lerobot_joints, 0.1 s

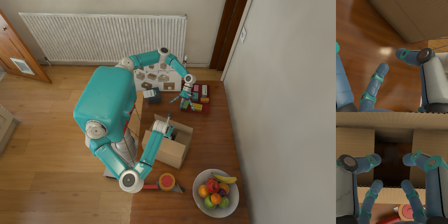R joints 77 57 -57 120 95 -73 135, 401 -98 1063, 10 43 -90, 57 -76 -31, 44, tips 0 -29 123, 29 0 123, 0 29 123, -29 0 123. L joints 60 60 -64 92 -54 64 -74, 455 178 947, -16 -71 -68, -14 -67 73, 19, tips 0 16 123, 96 0 109, 0 -16 123, -90 0 114. Torso joints 464. Base. Camera 491 -665 2129, -9 55 -83, 98 17 1
{"right_j1.pos": 77.0, "right_j2.pos": 57.1, "right_j3.pos": -56.8, "right_j4.pos": 120.0, "right_j5.pos": 95.5, "right_j6.pos": -72.9, "right_j7.pos": 135.2, "right_grip.pos": 35, "right_thumb_x.pos": 0.0, "right_thumb_y.pos": -29.0, "right_thumb_z.pos": 123.1, "right_index_x.pos": 28.7, "right_index_y.pos": 0.0, "right_index_z.pos": 123.2, "right_middle_x.pos": 0.0, "right_middle_y.pos": 28.8, "right_middle_z.pos": 123.0, "right_ring_x.pos": -28.9, "right_ring_y.pos": 0.0, "right_ring_z.pos": 123.0, "left_j1.pos": 59.5, "left_j2.pos": 60.5, "left_j3.pos": -63.5, "left_j4.pos": 91.5, "left_j5.pos": -54.3, "left_j6.pos": 63.7, "left_j7.pos": -74.1, "left_grip.pos": 15, "left_thumb_x.pos": 0.0, "left_thumb_y.pos": 16.1, "left_thumb_z.pos": 123.0, "left_index_x.pos": 96.3, "left_index_y.pos": 0.0, "left_index_z.pos": 108.5, "left_middle_x.pos": 0.0, "left_middle_y.pos": -15.9, "left_middle_z.pos": 123.5, "left_ring_x.pos": -90.1, "left_ring_y.pos": 0.0, "left_ring_z.pos": 113.7, "t1.pos": 464.5, "forward.pos": 0.0, "left.pos": 0.0, "turn_left.pos": 0.0}

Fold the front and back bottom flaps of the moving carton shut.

{"right_j1.pos": 71.2, "right_j2.pos": 66.9, "right_j3.pos": -52.9, "right_j4.pos": 125.2, "right_j5.pos": 99.1, "right_j6.pos": -69.0, "right_j7.pos": 130.2, "right_grip.pos": 35, "right_thumb_x.pos": 0.0, "right_thumb_y.pos": -29.4, "right_thumb_z.pos": 123.5, "right_index_x.pos": 29.0, "right_index_y.pos": 0.0, "right_index_z.pos": 123.5, "right_middle_x.pos": 0.0, "right_middle_y.pos": 29.3, "right_middle_z.pos": 123.1, "right_ring_x.pos": -29.0, "right_ring_y.pos": 0.0, "right_ring_z.pos": 123.0, "left_j1.pos": 59.5, "left_j2.pos": 60.5, "left_j3.pos": -63.5, "left_j4.pos": 91.5, "left_j5.pos": -54.3, "left_j6.pos": 63.7, "left_j7.pos": -74.1, "left_grip.pos": 15, "left_thumb_x.pos": 0.0, "left_thumb_y.pos": 16.7, "left_thumb_z.pos": 123.5, "left_index_x.pos": 96.5, "left_index_y.pos": 0.0, "left_index_z.pos": 108.5, "left_middle_x.pos": 0.0, "left_middle_y.pos": -15.9, "left_middle_z.pos": 123.5, "left_ring_x.pos": -93.7, "left_ring_y.pos": 0.0, "left_ring_z.pos": 110.5, "t1.pos": 464.7, "forward.pos": 0.1, "left.pos": 0.0, "turn_left.pos": 0.0}
